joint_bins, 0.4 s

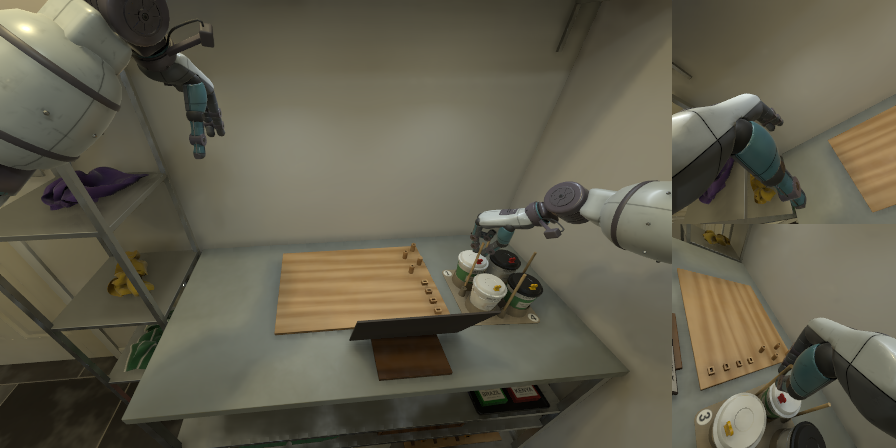R joints 103 74 -110 85 124 -38 -48, 694 -522 213, 7 5 -100, 77 63 9, 0, tips 21 45 153, 25 68 155, 9 55 84. L joints 90 39 -47 100 56 -103 43, 743 196 561, 0 0 -100, -100 0 0, 119, tips 22 14 152, 30 -130 154, 6 -130 154. Torso joints 552. Base. Camera 138 -10 748, 81 -10 -58, -12 -99 0

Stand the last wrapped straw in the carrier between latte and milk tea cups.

124 126 129 127 129 131 126 0 128 128 128 128 128 128 128 128 128 128 128 128 128 128 128 128 255 128 128 128 128 128 128 128 128 128 128 128 128 128
